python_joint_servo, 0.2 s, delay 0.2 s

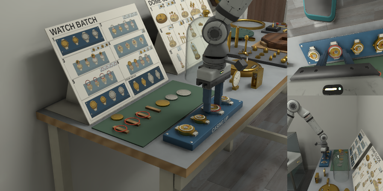R joints -36 29 122 0 30 24, 414 259 45, -1 -1 -100, -20 98 0, 48. Torso joints 530. Camera -326 1073 565, 73 -55 -41, -61 -80 -1
arm.servo_j([-0.631, 0.506, 2.121, 0.002, 0.528, 0.427])
arm.gripper.move(0.048)
torso.move(0.530)

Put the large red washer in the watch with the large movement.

arm.servo_j([-0.633, 0.503, 2.127, -0.004, 0.518, 0.432])
arm.gripper.move(0.058)
